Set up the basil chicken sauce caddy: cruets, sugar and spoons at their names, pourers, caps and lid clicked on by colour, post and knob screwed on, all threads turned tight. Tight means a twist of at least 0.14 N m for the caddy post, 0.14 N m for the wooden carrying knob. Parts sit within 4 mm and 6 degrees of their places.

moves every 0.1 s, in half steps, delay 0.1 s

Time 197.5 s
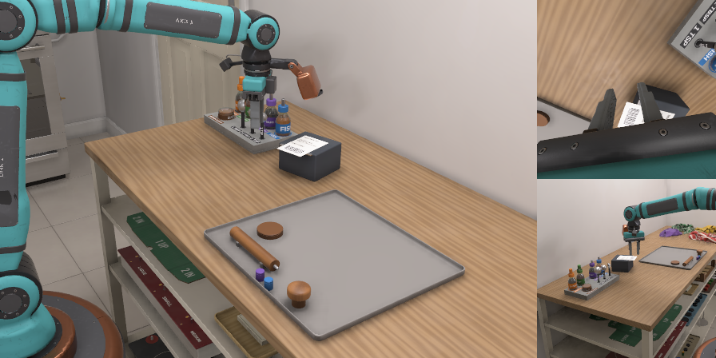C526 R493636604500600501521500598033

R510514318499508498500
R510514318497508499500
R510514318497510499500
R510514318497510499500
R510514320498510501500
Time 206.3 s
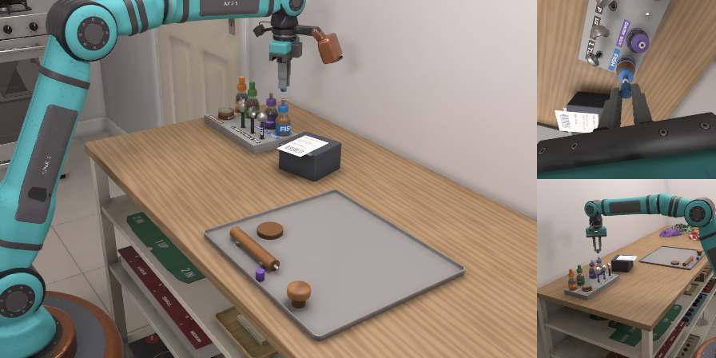C526 R510626659500600500537500593016

hold
hold
R498512496
R498524496
R498532496
R499530498
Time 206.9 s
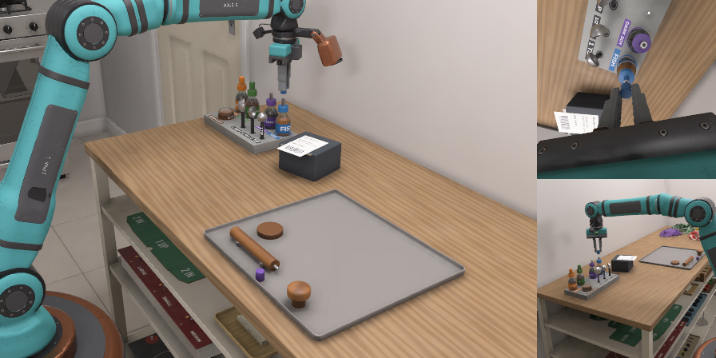C526 R510629659500600500537500593016

R499526498
R499522498
R499516498
hold
hold
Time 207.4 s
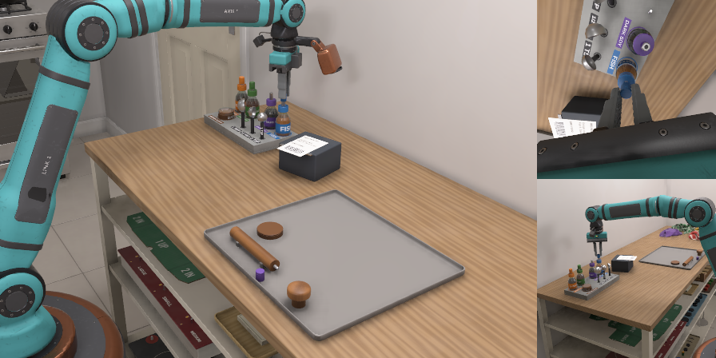C526 R510633659500600500537500593016

hold
hold
R498508496
R498518496
R498524496
R499522498
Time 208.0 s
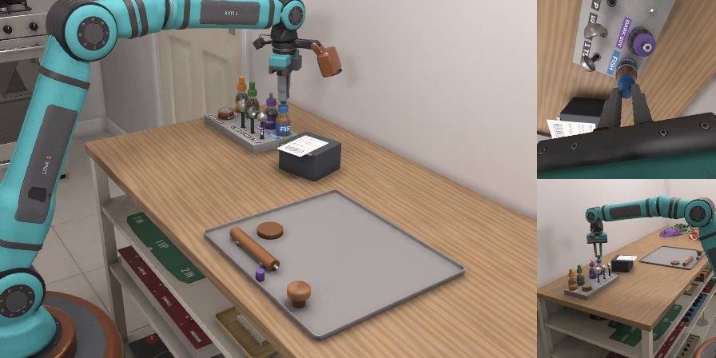C526 R510635659500600500537500593016

R499524498
R499528498
hold
R499526498
R499516498
R499506498
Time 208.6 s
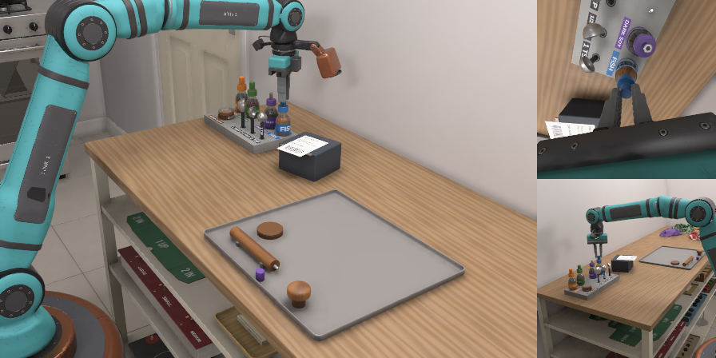C526 R510635659501600501537499593016

R499496498
R498490496
R498488496
R498486496
hold
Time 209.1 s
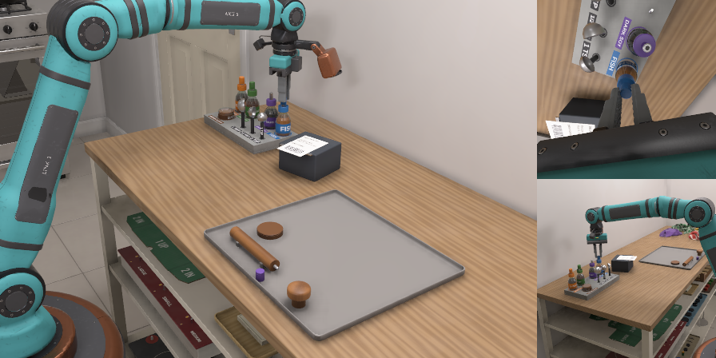C526 R510635659500600500537500593016

hold
hold
hold
R499500498
R499504498
hold
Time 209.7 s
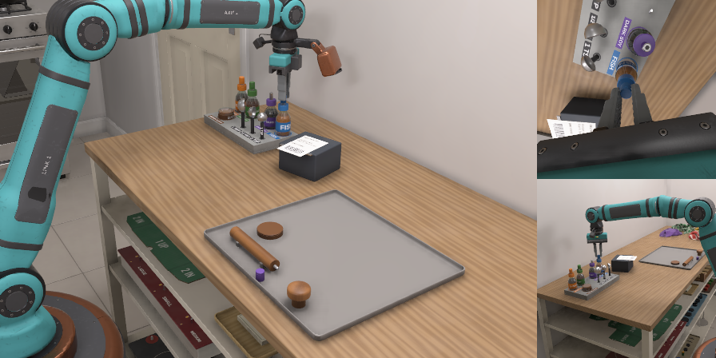C526 R510634659500600500537500593016

R498502496500500500513
R498498496
hold
hold
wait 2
R498478496
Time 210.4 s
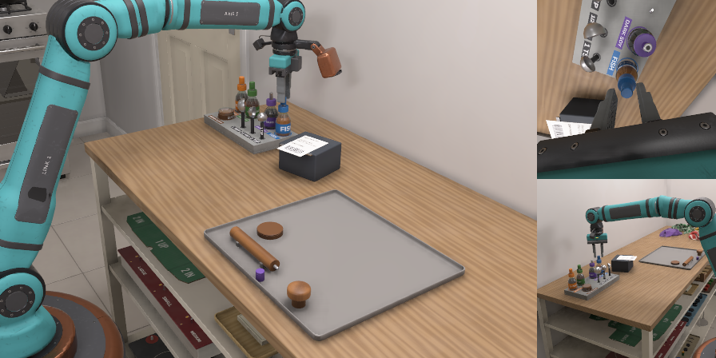C526 R510635659500600500537500593029

R497460490500498500500
R496450466500496500500
R493452432500492500500
R490470391500488500500
R487486359500484500500
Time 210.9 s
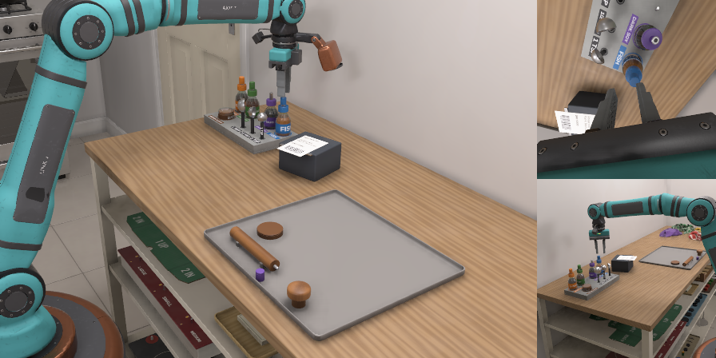C526 R509628651500600500534500594029

R487504336500480500500
R486514326500476500500
R484520320500474500500
R484522320499472498506
R483522318499470498500
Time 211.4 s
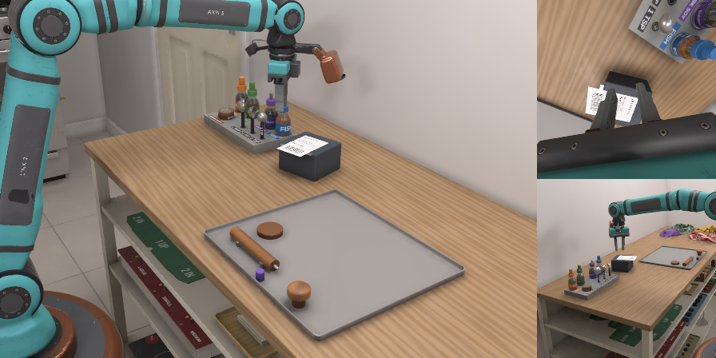C526 R507631620500600500520500598035

R484522320499468498500
R484522320500466500500
R484520320498466501500
R484520320498464501500
R484522320497464499500
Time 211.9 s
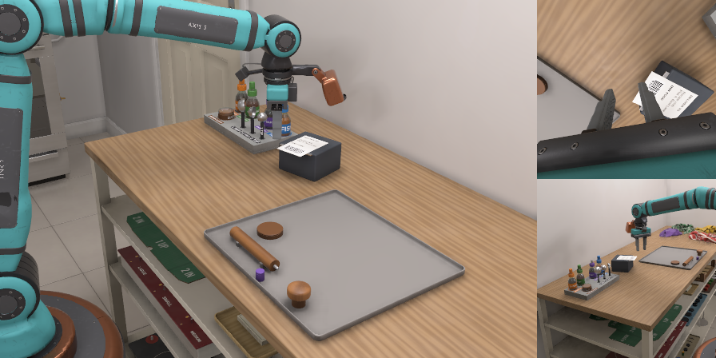C526 R504635586500600501498499600035

R484522320499464498500
R484522320499466498500
R484522320499466498500
R484522322497466499500
R484522322497466499500
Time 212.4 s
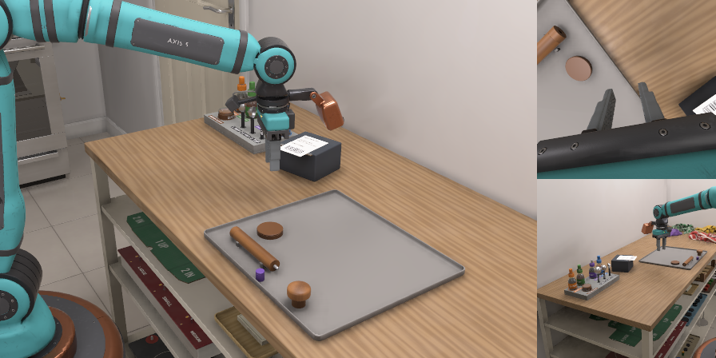C526 R501640552500600501475499597035

R482522321498468501500
R484522320498468501500
R484522320498470501500
R484522322497472499500
R485524324497476499500
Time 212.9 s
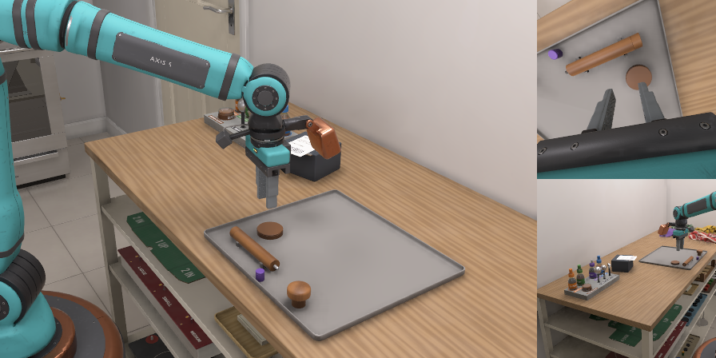C526 R498644519500600501456499590035

R485530333497478499500
R486540348498482501500
R489548385498486501500
R493550423
R495538460
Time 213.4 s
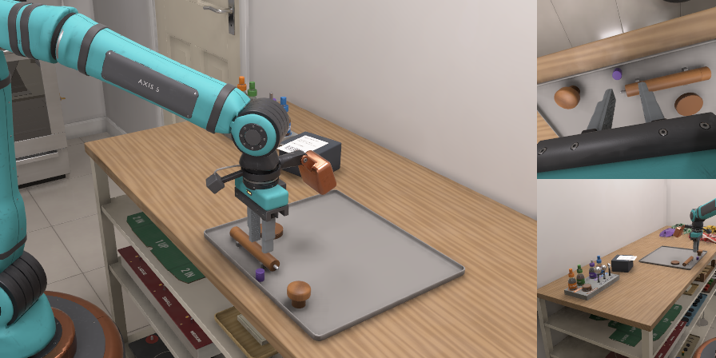C526 R496652492500600501446499584035

hold
hold
hold
hold
hold
hold
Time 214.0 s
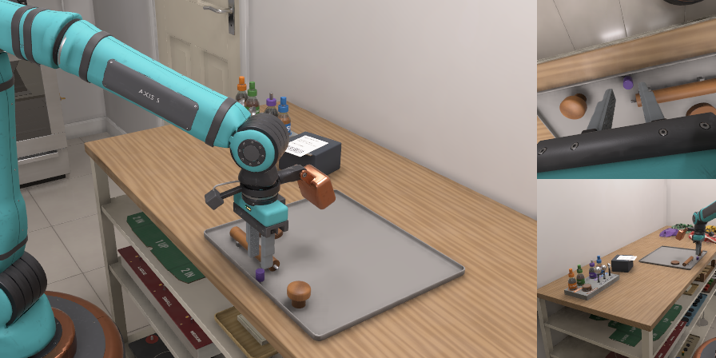C526 R496655490500600500445500584035

R499498503
R498498505
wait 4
R497510504
R497524504
R498538505
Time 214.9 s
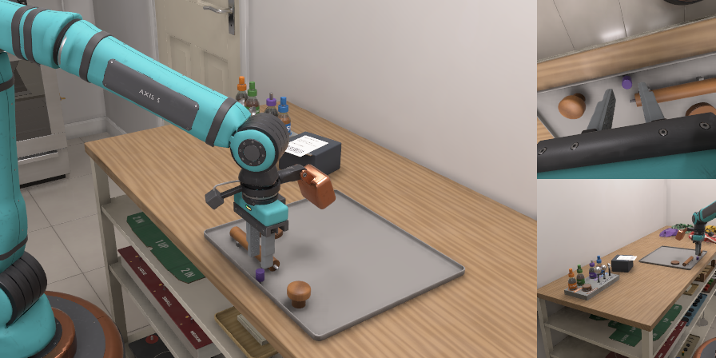C526 R496656491500600500445500584035

R499542503
R499540503
R499534503
R496522502
R496512502
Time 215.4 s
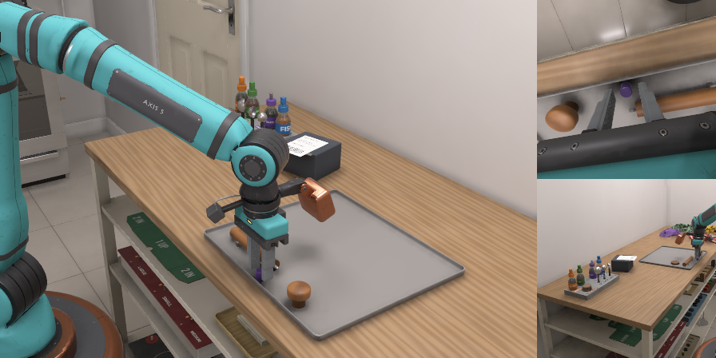C526 R496664491500600500445500584035

hold
hold
R498498501500500500472
hold
hold
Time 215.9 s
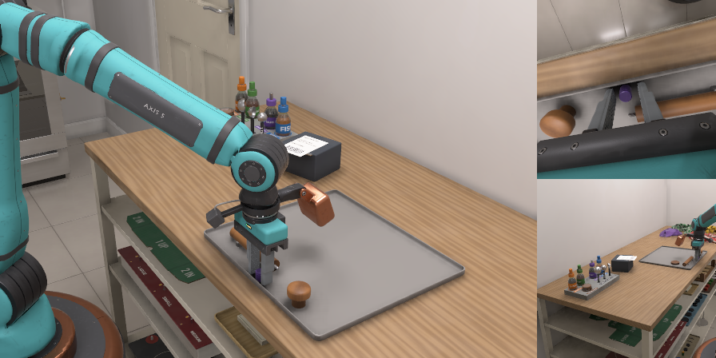C526 R496665491500600500445500584016

hold
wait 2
R499478503
R499458512
R499438538
R499432574
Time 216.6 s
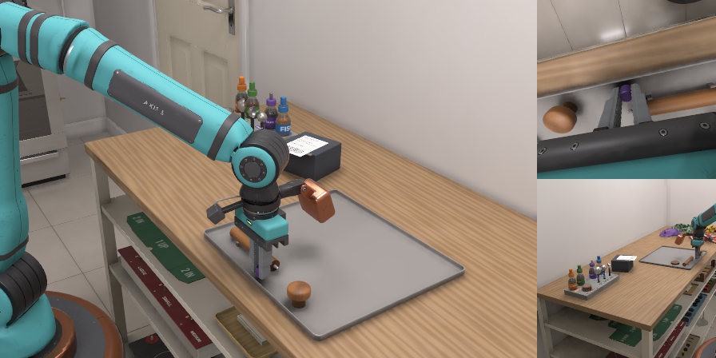C526 R496661492500600500445500584016

R501436614
R501444645
R501452663
R501458672502500499500
R501462676
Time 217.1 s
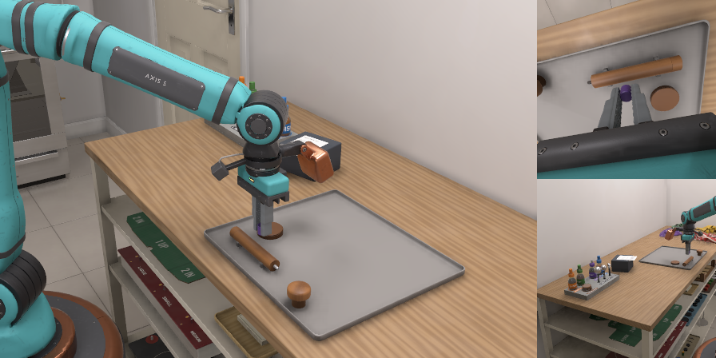C526 R497650517500600499445501584016

R502464678
R501464681
R501462681
R503462680
R500462679
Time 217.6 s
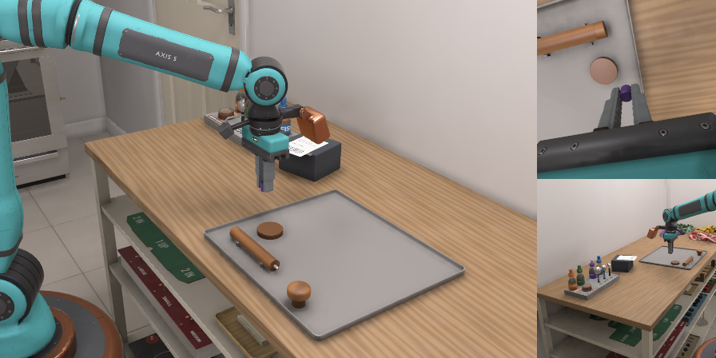C526 R498644551500600499445501584016

R502464678
R502464678
R503464680
R503464680
R503462680502502499500
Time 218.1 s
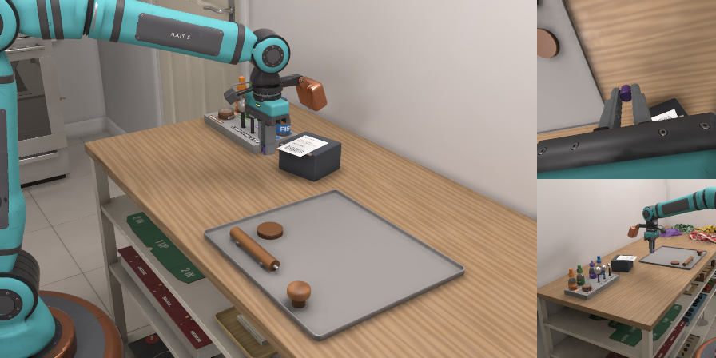C526 R499637584500600499445501584016

R502464678
R502464678
R502464678
R503464680
R503464680
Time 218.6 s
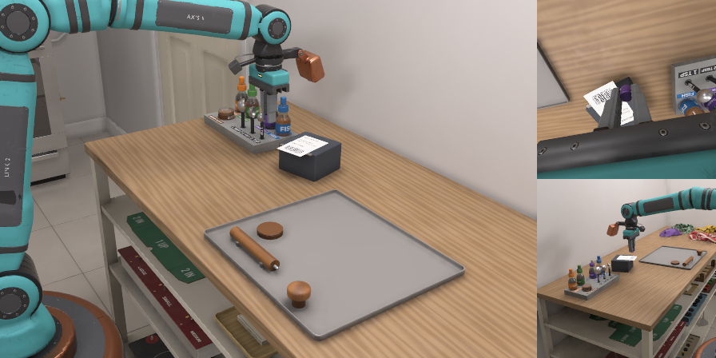C526 R500631618500600499446501584016

R502464678
R502464678
R503464675
R503468675
R503478662
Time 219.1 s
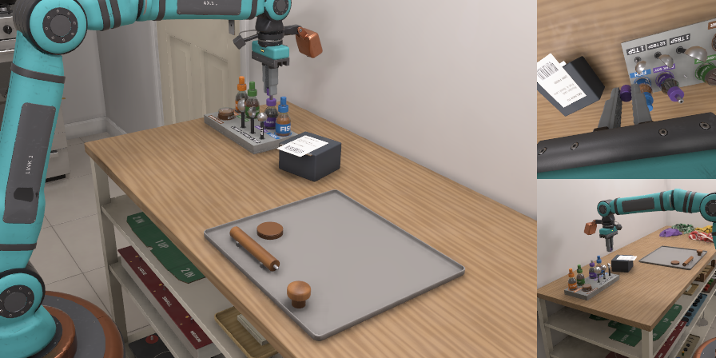C526 R501624651500600499446501584016

R501492645
R499512606
R500528567
R499528534
hold
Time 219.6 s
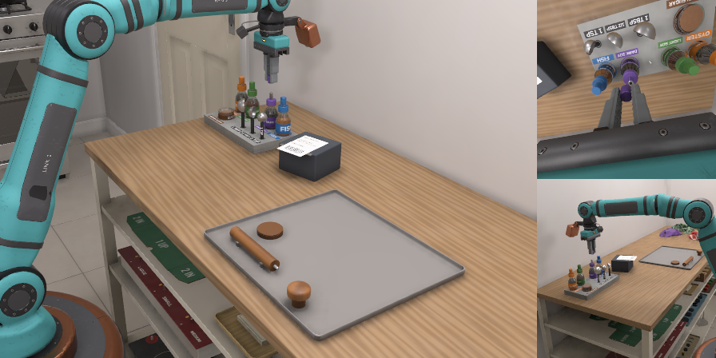C526 R501626671500600500446501584016

hold
hold
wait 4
R499496494
hold
hold
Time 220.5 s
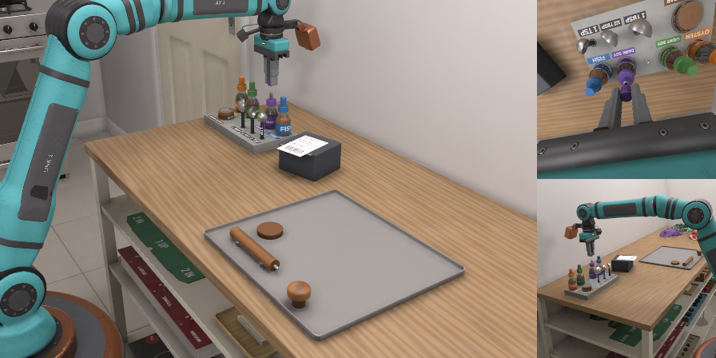C526 R501628672500600500446500584016

hold
hold
R500512500
R501524502
R501532502
R500530500
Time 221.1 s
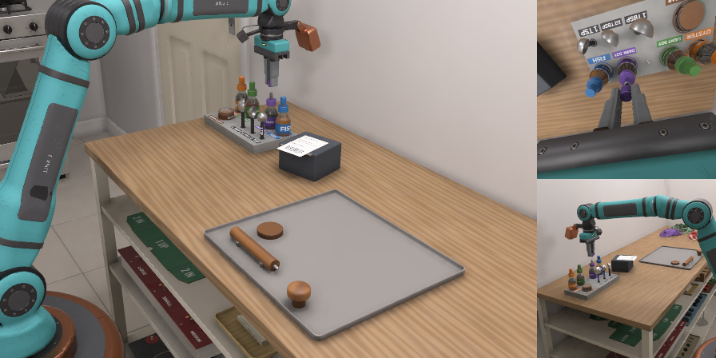C526 R502630672500600500446500584016

R499526498
R499522498
R498516496
hold
hold
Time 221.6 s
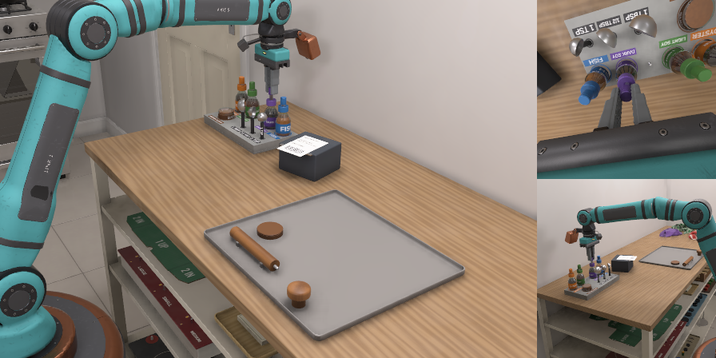C526 R502635672500600500446500584016

hold
hold
R499508498
R499518498
R499524498
R499522498
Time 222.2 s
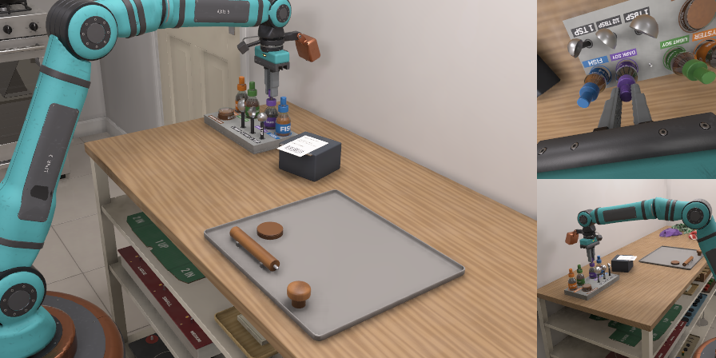C526 R502637672500600500446500584016

R499524498
R499528498
hold
R499524498
R499516498
R499506498
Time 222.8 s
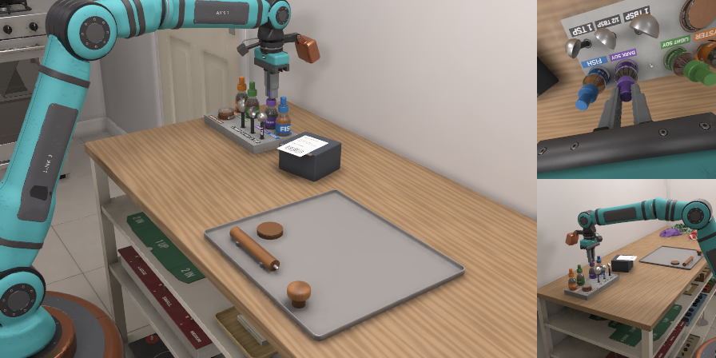C526 R502637672501600500446500584016

R499496498
R499490498
R498488496
R498486496
hold
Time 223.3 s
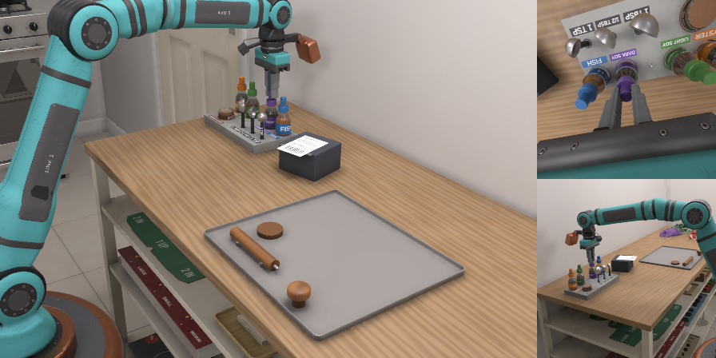C526 R502637673500600500446500584015

hold
hold
hold
R499500498
R499504498
hold
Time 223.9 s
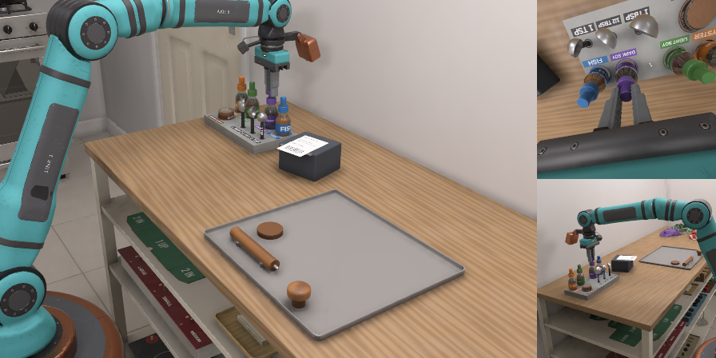C526 R502636672500600500446500584015

R499502498500500500514
hold
hold
hold
hold
hold
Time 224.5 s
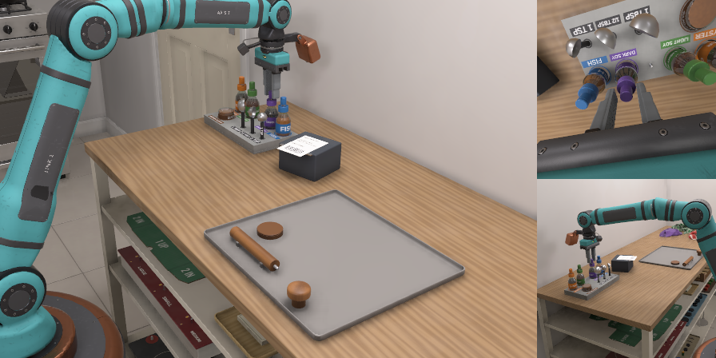C526 R502637672500600500446500584029

R498478496
R499460489
R499450467500502500500
R499454436
R499474395500504500500
R498492362500506500500
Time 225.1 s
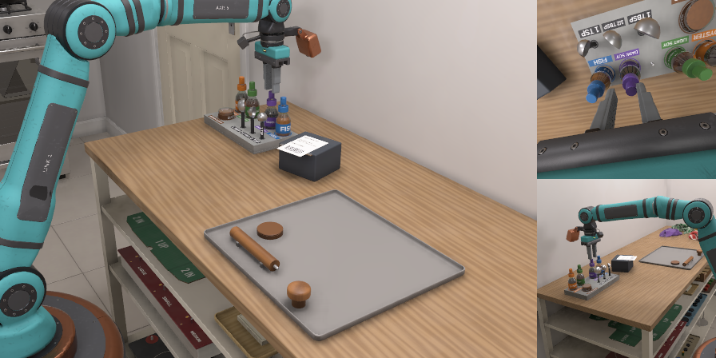C526 R502631667500600500447500585029

R497508338500506500500
R496518327500508500540
R496524323500508500540
R498526322500508500534
R497526320500508500500
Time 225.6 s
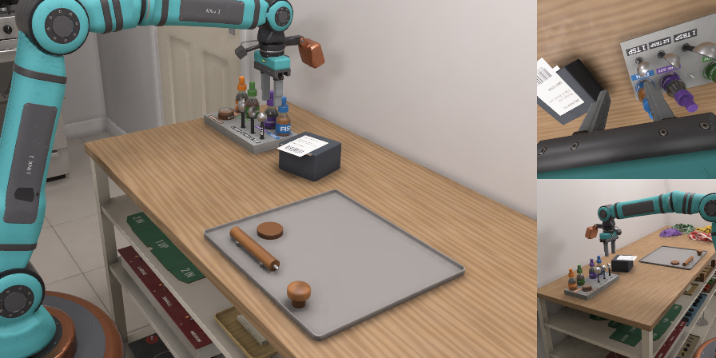C526 R502633638500600500450500587072

R497526320500510500500
R497526320500510500500
R497526320499510498500
R498526322497510499500
R498526322497510499500
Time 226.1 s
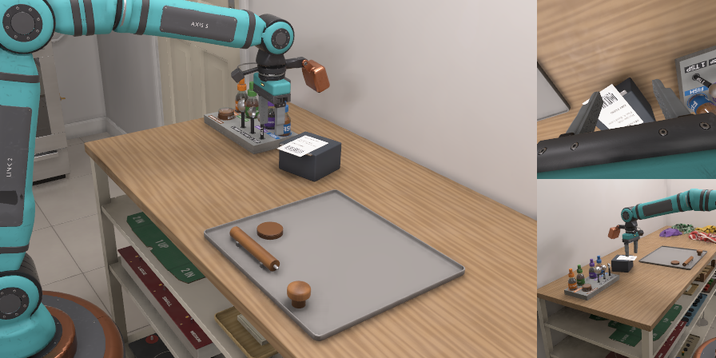C526 R501639604500600501456499590074

R498526322498510501500
R499526319500510500500
R497526320500508500500
R497526320497508499500
R498528322497508499500
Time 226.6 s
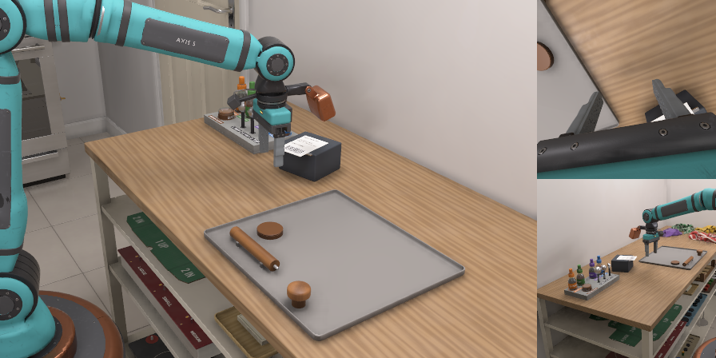C526 R501644571500600501462499592074

R499530324497508499500
R499536333
R498542349497506499500
R498550385
R498552425
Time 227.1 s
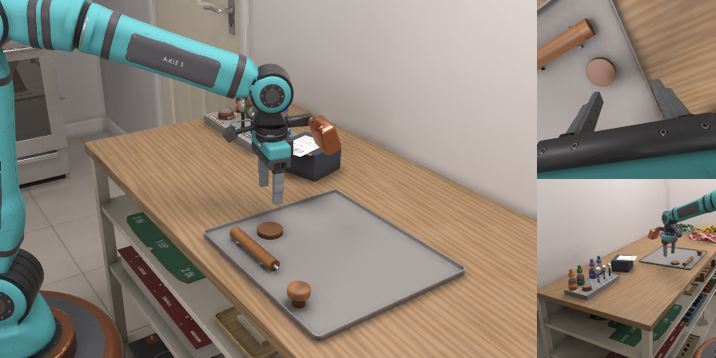C526 R500651539500600501466499594074

R498540461
hold
hold
R499500498500500500500
hold
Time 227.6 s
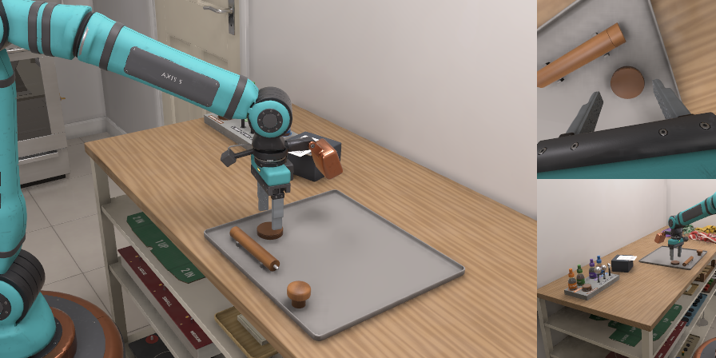C526 R500657532500600500467500594074

hold
R499508503
R499520503
R500532504
R501536502
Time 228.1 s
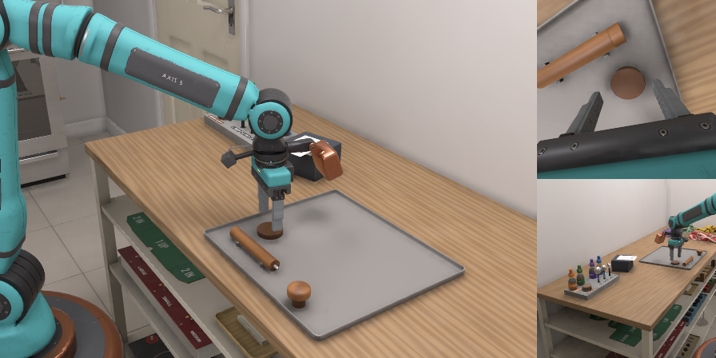C526 R501659532500600500467500594074

R501536502
R498530501
R498520501
hold
hold
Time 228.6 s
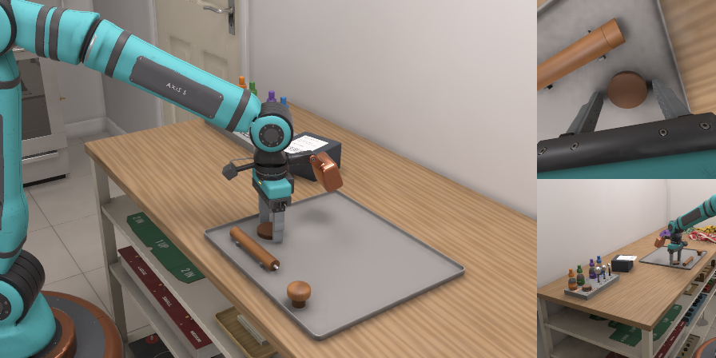C526 R501665533500600500467500594074

hold
R498498501500500500470
hold
hold
hold
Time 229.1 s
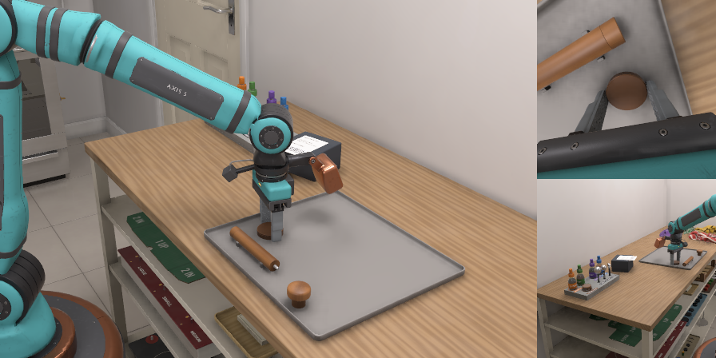C526 R501665533500600500467500594055

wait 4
R496498502
R497498504
hold
hold
hold
R496478502
R495456507
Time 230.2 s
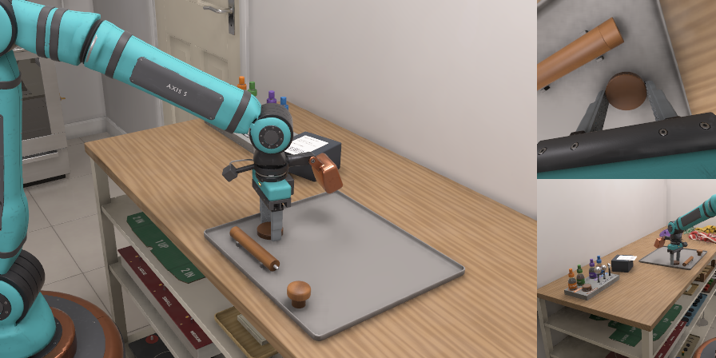C526 R501665533500600500467500594055

R491430531
R486416561
R477418601
R470430632
R465444657
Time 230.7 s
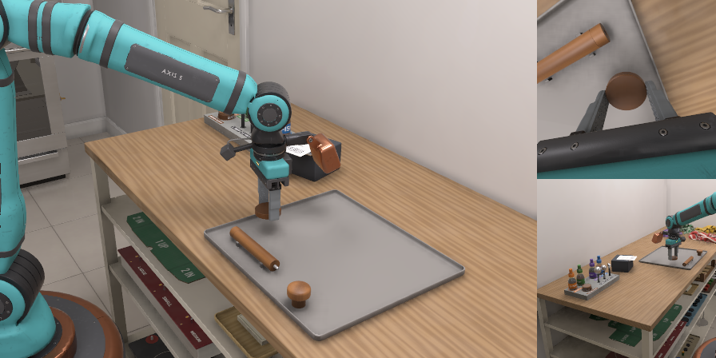C526 R499653542500600500467500594055

R461458667
R461466672
R460470674
R461472676
R461474676
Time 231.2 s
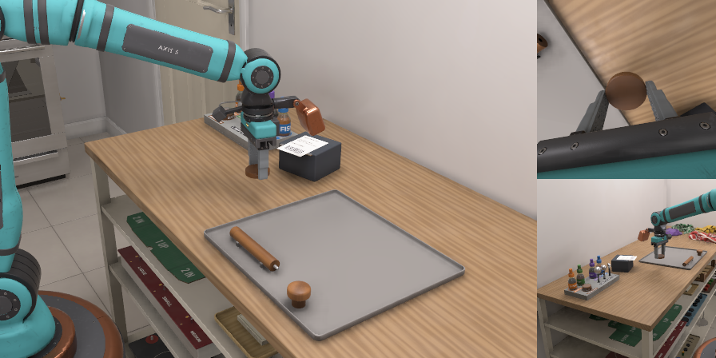C526 R492646573500600499467501594055

R461474676
R461474676502502499500
R461474676
R461476676
R461476676
